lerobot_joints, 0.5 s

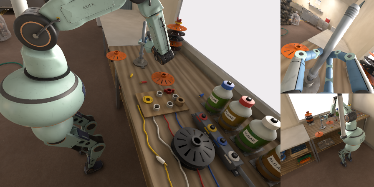R joints 12 54 92 84 92 -60, 525 137 975, 9 99 -5, 99 -9 -5, 13, tips 0 -20 145, 6 10 141, -4 10 141. Torso joints 283. Base. Camera 6 -614 1324, 44 60 -67, 85 -51 10
{"j1.pos": 11.8, "j2.pos": 53.7, "j3.pos": 91.8, "j4.pos": 83.6, "j5.pos": 91.9, "j6.pos": -60.4, "grip.pos": 9, "thumb_x.pos": 0.0, "thumb_y.pos": -20.5, "thumb_z.pos": 145.2, "index_x.pos": 6.4, "index_y.pos": 10.0, "index_z.pos": 141.1, "middle_x.pos": -4.2, "middle_y.pos": 10.4, "middle_z.pos": 140.8, "t1.pos": 282.6, "forward.pos": 0.0, "left.pos": 0.0, "turn_left.pos": 0.0}

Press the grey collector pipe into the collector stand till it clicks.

{"j1.pos": 11.8, "j2.pos": 55.4, "j3.pos": 91.1, "j4.pos": 83.6, "j5.pos": 91.7, "j6.pos": -61.4, "grip.pos": 9, "thumb_x.pos": 0.0, "thumb_y.pos": 8.6, "thumb_z.pos": 128.2, "index_x.pos": -14.6, "index_y.pos": -8.0, "index_z.pos": 122.1, "middle_x.pos": 14.8, "middle_y.pos": -8.6, "middle_z.pos": 121.8, "t1.pos": 282.6, "forward.pos": 0.0, "left.pos": 0.2, "turn_left.pos": 0.0}
